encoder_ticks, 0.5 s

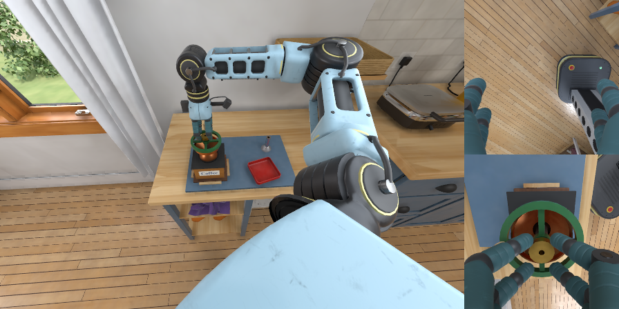R joints 118 62 -114 105 -78 87 83, 462 -288 1001, 0 0 -100, -74 67 0, 17, tips 18 -16 131, 19 17 131, -19 16 131, -19 -17 131. L joints -56 84 77 128 -79 109 -56, 328 373 1045, 0 0 -100, 0 -100 0, 112, tips 19 66 131, 19 -66 131, -19 -66 131, -19 66 131. Torso joints 681. Base. Head -46 50. Camera 107 -55 1377, 45 -46 -76, -72 -70 0
3389,2750,749,3247,1165,3039,2992,17,18,-16,131,19,17,131,-19,16,131,-19,-17,131,1416,3006,2923,3504,1147,3284,1414,112,19,66,131,19,-66,131,-19,-66,131,-19,66,131,681,0,0,2048,1526,2614

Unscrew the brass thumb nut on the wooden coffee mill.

3411,2743,707,3248,1174,3016,3865,17,18,-17,131,19,17,131,-19,17,131,-19,-17,131,1416,3006,2923,3504,1147,3284,1414,112,19,66,131,19,-66,131,-19,-66,131,-19,66,131,681,0,0,2048,1527,2614
